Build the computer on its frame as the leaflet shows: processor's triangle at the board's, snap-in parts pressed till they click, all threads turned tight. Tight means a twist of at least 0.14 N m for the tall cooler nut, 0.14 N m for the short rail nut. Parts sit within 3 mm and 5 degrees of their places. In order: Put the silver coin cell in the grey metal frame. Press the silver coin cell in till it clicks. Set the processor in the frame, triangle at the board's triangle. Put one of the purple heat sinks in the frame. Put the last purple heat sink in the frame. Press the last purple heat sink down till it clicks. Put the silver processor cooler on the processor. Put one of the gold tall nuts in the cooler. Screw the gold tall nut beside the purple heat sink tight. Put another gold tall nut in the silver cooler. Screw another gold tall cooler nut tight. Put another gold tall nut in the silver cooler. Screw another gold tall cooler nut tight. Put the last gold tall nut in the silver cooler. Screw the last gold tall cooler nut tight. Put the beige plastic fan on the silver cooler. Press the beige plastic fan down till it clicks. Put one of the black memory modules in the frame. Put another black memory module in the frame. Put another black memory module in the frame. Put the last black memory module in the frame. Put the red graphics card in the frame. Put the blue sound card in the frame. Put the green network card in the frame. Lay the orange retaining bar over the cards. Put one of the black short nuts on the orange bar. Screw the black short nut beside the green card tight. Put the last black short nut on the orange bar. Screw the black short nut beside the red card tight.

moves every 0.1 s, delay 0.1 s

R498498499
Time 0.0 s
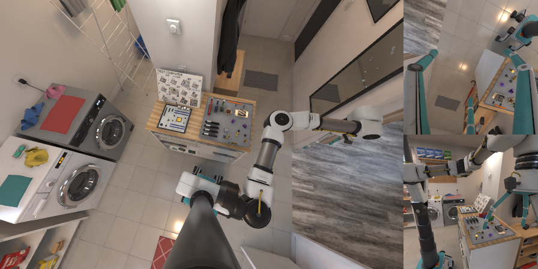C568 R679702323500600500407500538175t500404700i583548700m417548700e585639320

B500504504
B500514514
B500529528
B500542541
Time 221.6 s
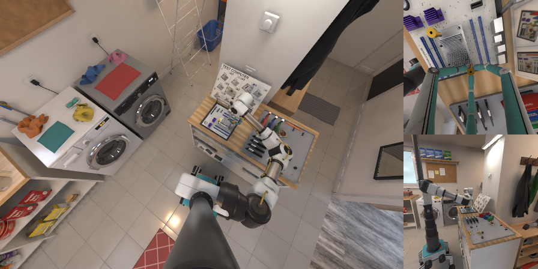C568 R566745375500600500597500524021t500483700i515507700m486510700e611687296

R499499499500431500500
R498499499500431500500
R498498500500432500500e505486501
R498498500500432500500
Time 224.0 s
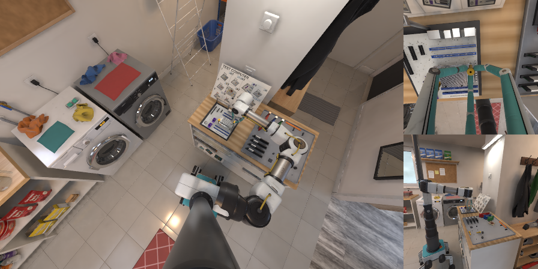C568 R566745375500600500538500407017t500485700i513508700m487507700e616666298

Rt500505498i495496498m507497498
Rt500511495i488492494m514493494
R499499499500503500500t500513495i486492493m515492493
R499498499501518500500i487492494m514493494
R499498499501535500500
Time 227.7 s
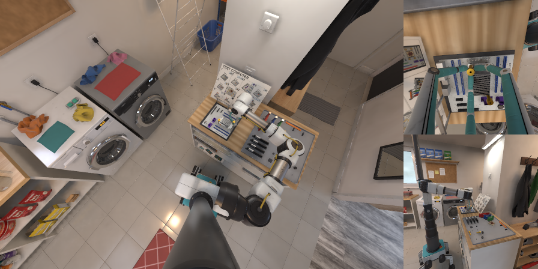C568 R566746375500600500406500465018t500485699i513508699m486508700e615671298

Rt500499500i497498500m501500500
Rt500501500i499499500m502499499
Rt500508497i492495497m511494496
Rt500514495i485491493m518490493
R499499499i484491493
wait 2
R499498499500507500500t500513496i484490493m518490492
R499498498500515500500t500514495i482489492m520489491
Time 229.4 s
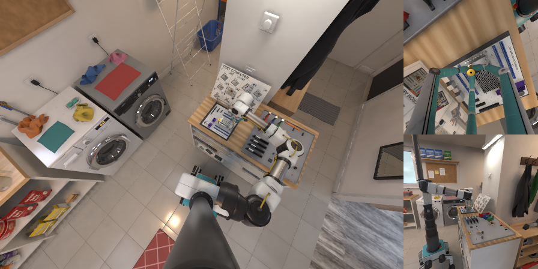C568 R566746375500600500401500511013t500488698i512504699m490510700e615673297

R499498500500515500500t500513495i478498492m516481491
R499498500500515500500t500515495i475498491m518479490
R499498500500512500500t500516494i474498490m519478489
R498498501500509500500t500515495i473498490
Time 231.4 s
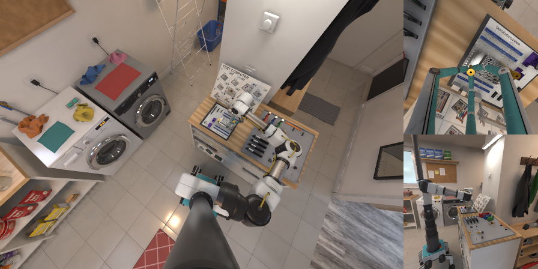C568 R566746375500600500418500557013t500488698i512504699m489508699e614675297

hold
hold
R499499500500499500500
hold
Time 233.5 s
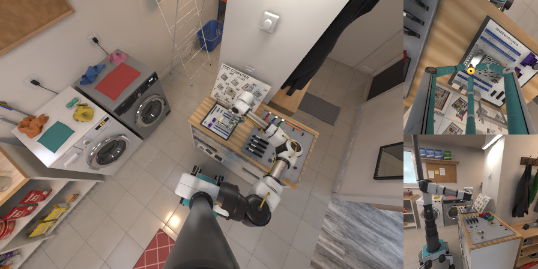C568 R566742375499600500416500555030t500479700i519510699m481511700e615674297

R546487462492495507500t500503499i496498499m504498499
R555497455490494509500t500501500m501499500
R558504452490493510500e533497455
R559506451490493510500t500499500
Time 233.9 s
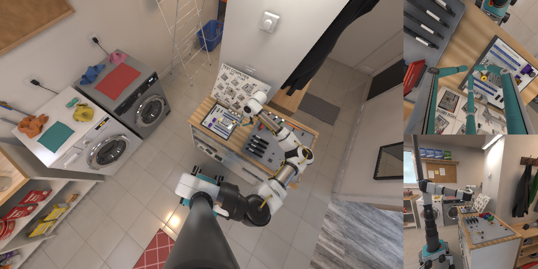C568 R580736363492599492414497551019t500485699i514508699m486508699e625671286

R558506451490494510500
R558506451490494510500
R558507452490494510500
R558508452490494510500
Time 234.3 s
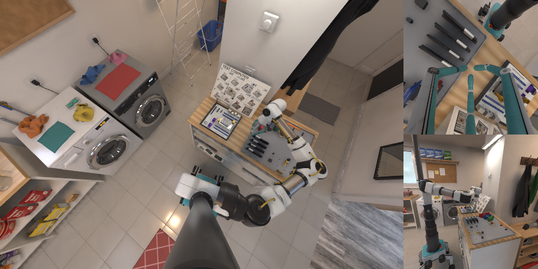C568 R600739345481596480411491545019t500484699i514508699m486508700e635671270

R558507452491494510500
R558507451491494511500e510497473
R558507450491494511500e508496478
R558507451492494511500e507490485
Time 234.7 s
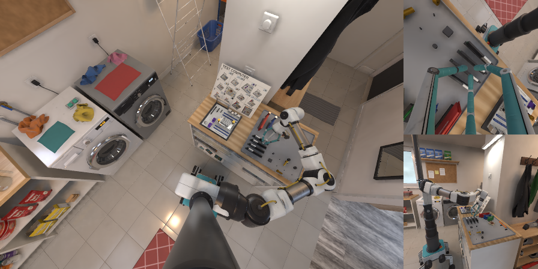C568 R620742327470590468409484539019t500484699i514508699m486508700e639671258

R558507451492494511500e505486492
R558508451492494511500e502486499
R557508452492494511500e499489509
R555510454492494511500e495496520
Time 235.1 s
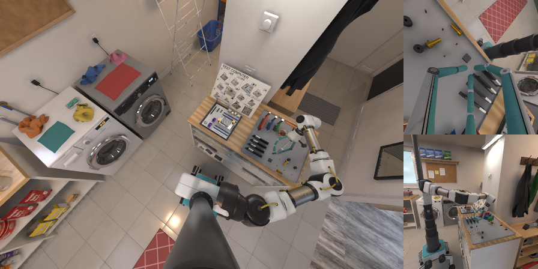C568 R639744309460581457410474535019t500484699i514508699m486508700e641666254

R547514460494495509500e493505524
R537518468495497506500
R521522480498498503500
R509522490
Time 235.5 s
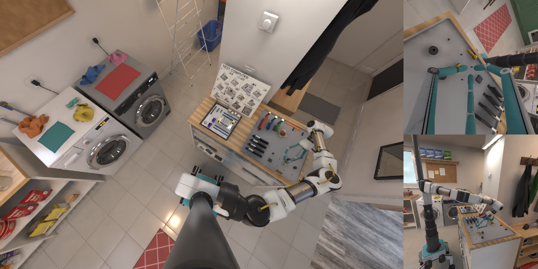C568 R656749295453572449412465533019t500484699i514508699m486508700e639666259

R500516496
R498507499
hold
hold
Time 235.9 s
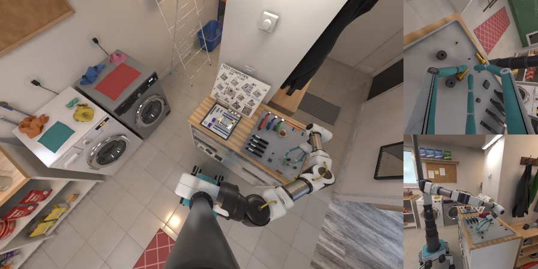C568 R659755292452571448412464532019t500484699i514508699m486508700e637670263

hold
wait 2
R497498498
hold
hold
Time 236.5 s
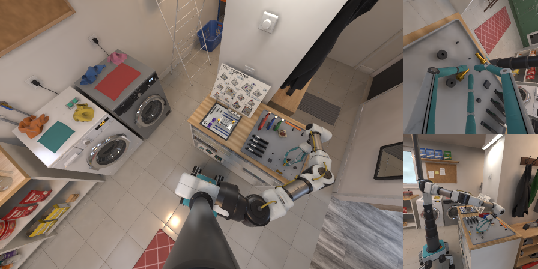C568 R659755292453571448412465532019t500484699i514508699m486508700e637670263

R497498499
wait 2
R497501498
R497505498500501500500
R496509498
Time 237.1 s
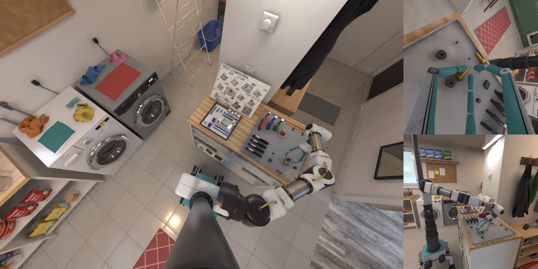C568 R659755292453571448412465532019t500484699i514508699m486508700e637670262

R497511498
R497510498
R498507498
R498503499
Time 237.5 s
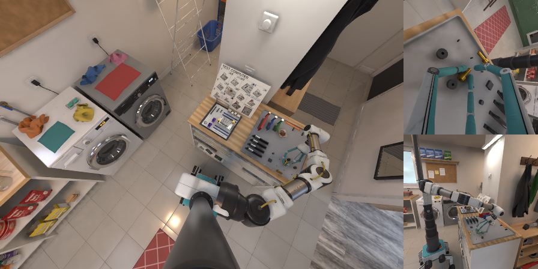C568 R658759292452571448412465533019t500484699i514508699m486508700e636672263

hold
hold
Rt500502501i498499501m503498500
Rt500504501i496498501m505497500
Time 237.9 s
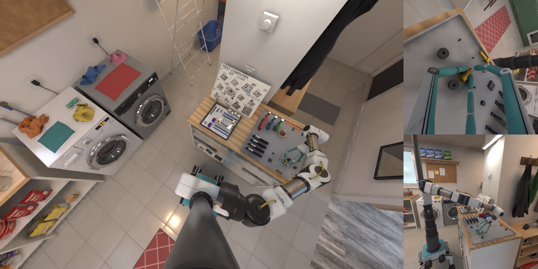C568 R659760292452571448412465533019t500484699i514508699m486508700e636673264

Rt500505500i496498500m505497500
Rt500502500i495497500m501499500
Rt500500499i495497499
Ri495497499
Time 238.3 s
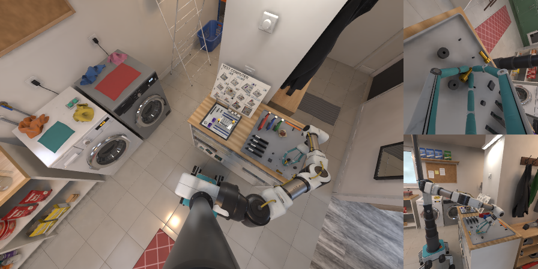C568 R658761292452571448412465533010t500488700i508505700m489507700e636673264

Ri495497500
Ri499500500m502499499
Rt500504499i496498498m507496497
hold
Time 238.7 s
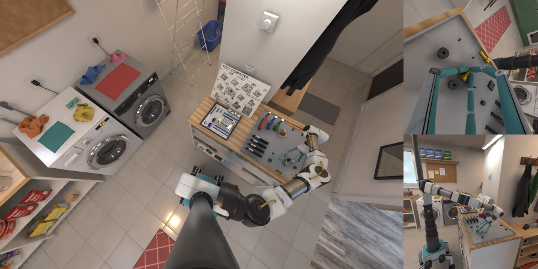C568 R659760292452571448412465533008t500487699i505503700m490506700e636673264

Rt500504499m505496498
Rt500504499
Rm504496499
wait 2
R496499499
R495499499
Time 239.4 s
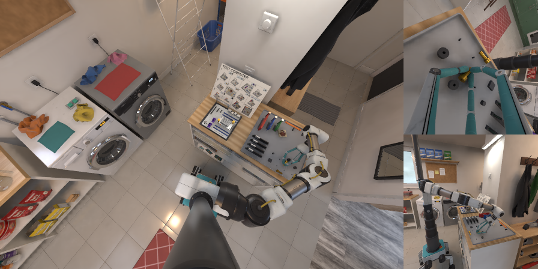C568 R658760292452571448412465533006t500488699i504502699m491506700e636673264

R493499496i497498499m503495498
R491499493
R491499491
R491498491t500505498m504495498
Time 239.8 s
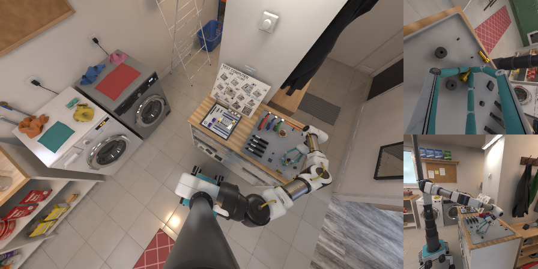C568 R657761291452571448412465533006t500488699i505502699m491506700e637673262

R493498493i496497498m505494498
Rt500504499i497498499m504496499
R497499498t500501500i499499500m501499500
Rt500499500i501501500m499500500
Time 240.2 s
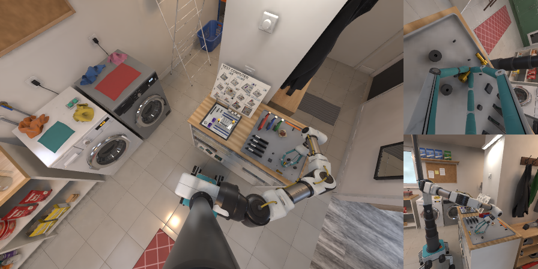C568 R655760289452571448412465533006t500488699i504502699m491506700e638672258

Rt500499500i501501500m499501500
Rt500498500i502501500m498501500
Rt500497500i503501500m498501499
Rt500496500i503502500m497501499
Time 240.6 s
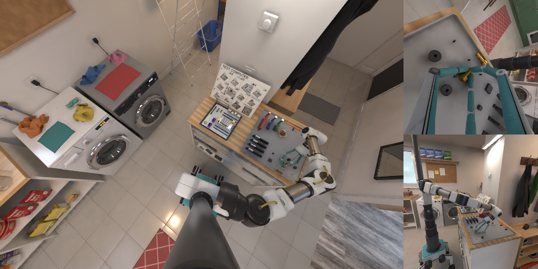C568 R655761289452571448412465533010t500486699i506503699m489507700e638672258

Rt500495501m498501500
hold
R500498501t500495501
R502499503
R503499504t500495501
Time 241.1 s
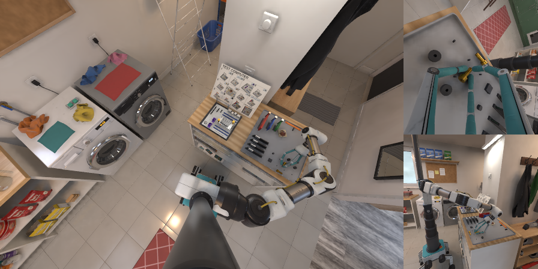C568 R655760289452571448412465533015t500484699i509505699m487508700e639672258

R503499504
R501499503500500500500
R500499501
hold
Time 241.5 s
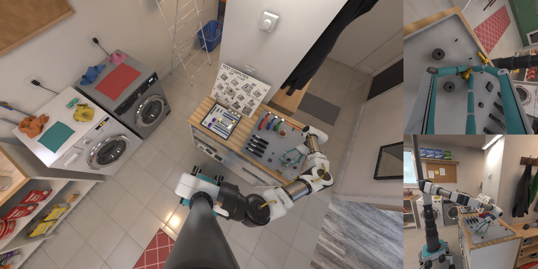C568 R657760291452571448413465533016t500483699i509505699m487508700e637673261

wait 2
R498500499500499500500t500500501i499499501m502498500
Rt500503501i497498501m504497500
Rt500504500i496498500m504497500
Rt500505500i495497500m505497500
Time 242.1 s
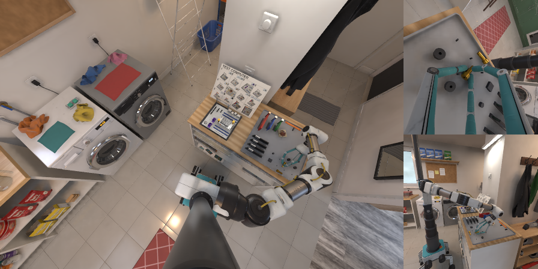C568 R657760291452571448412464533012t500484699i508504700m488507700e637673262

Rt500501500i499499500m501499500
Rt500504498i493496497m506496497
Rt500505498i492496496m507495496
hold
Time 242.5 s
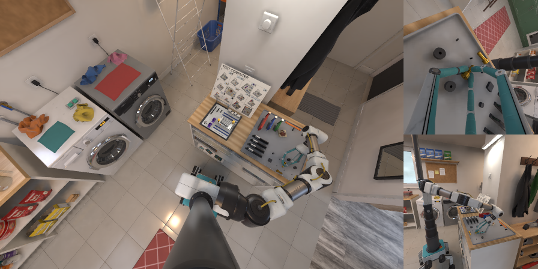C568 R657760291452571448412464532007t500487699i506503700m491505699e637673262

Rm506496498
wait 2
R498492498
R498486497501502498500
R499483495506510491500t500503499i496498499m505496498e516479462
R499485492511520483500t500502500i498499500
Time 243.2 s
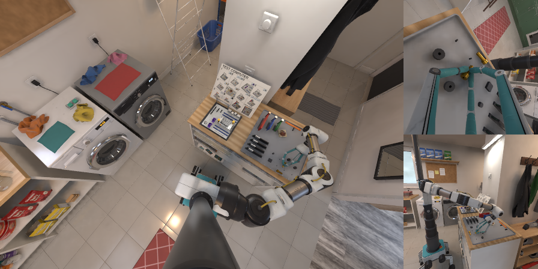C568 R657759290452571448412465533001t500489698i502501698m493505699e638672260

R498487488516529478500
R496488487517533477500t500499501i500501501m501500500
R496491491513525484500t500503501m503499501
R496494496
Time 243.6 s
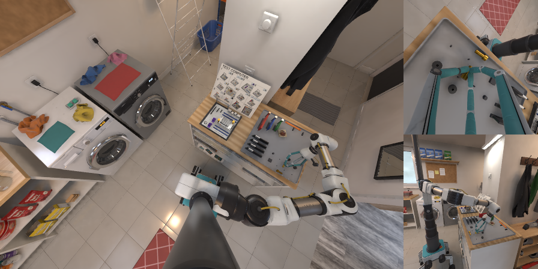C568 R657756289460588473418479553002t500489699i503500699m493504699e644662232

Rt500505500m505497500
Rt500506499
Rt500505498i495497498m506496497
Rt500505498i493496497m508495496
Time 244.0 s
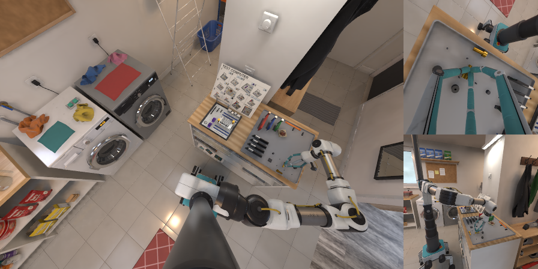C568 R657755289463591483423481561000t500493700i504502700m494503701e643659223

R499499500498496502500t500503498i495497498m505497497
R499500502495490504500t500497499i502501499m499501498
R499502505492483509500t500492500i508505500m493504499
R499503507489478513500t500492500i510506500m492505500
